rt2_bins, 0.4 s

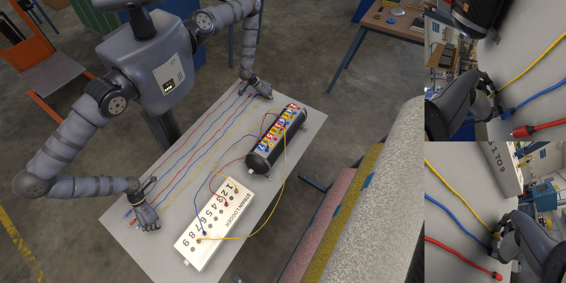R 276 -443 -2, 2 -42 -91, 100 0 2, 10, tips 17 29 106, 18 65 107, 6 43 74, -10 40 66, -21 39 59. L 286 499 -1, -1 42 -91, -100 -6 -2, 9, tips 17 -29 106, 18 -64 107, 6 -43 75, -10 -40 66, -21 -39 59. Base. Camera 661 -359 978, -38 37 -85, 78 63 -8

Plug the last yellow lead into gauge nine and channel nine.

0 128 128 127 128 128 128 226 128 127 129 128 128 128 128 128 128 128 128 128 128 128 128 127 128 127 128 128 128 227 128 128 128 127 127 128 128 128 128 128 128 128 128 128 128 128 128 128
